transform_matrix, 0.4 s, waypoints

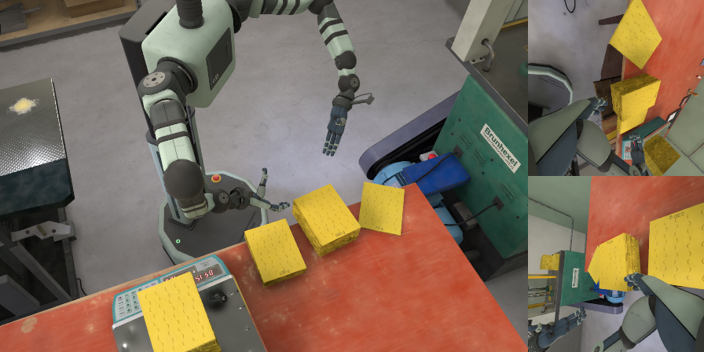R 393 -178 190, 30 95 7, 57 -12 -81, 81, tips 13 -31 88, 18 110 90, 4 110 91, -10 111 87. L 487 44 199, 5 -98 17, -1 17 98, 81, tips 13 31 89, 18 -110 90, 3 -111 91, -11 -111 88. Camera 666 -886 1352, -23 51 -83, 91 41 0
right matrix: 0.765 0.571 0.298 0.393 -0.279 -0.123 0.952 -0.178 0.580 -0.812 0.065 0.190; gripper: 0.081; thumb: 0.013 -0.031 0.088; index: 0.018 0.110 0.090; middle: 0.004 0.110 0.091; ring: -0.010 0.111 0.087
left matrix: 0.999 -0.011 0.046 0.487 0.047 0.174 -0.984 0.044 0.002 0.985 0.174 0.199; gripper: 0.081; thumb: 0.013 0.031 0.089; index: 0.018 -0.110 0.090; middle: 0.003 -0.111 0.091; ring: -0.011 -0.111 0.088

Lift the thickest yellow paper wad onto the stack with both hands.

right matrix: 0.711 0.375 0.595 0.351 -0.634 -0.026 0.773 -0.160 0.305 -0.927 0.219 0.116; index: 0.017 0.110 0.090
left matrix: 0.998 -0.032 0.053 0.489 0.057 0.153 -0.987 0.033 0.023 0.988 0.155 0.125; middle: 0.003 -0.110 0.092; ring: -0.011 -0.111 0.087
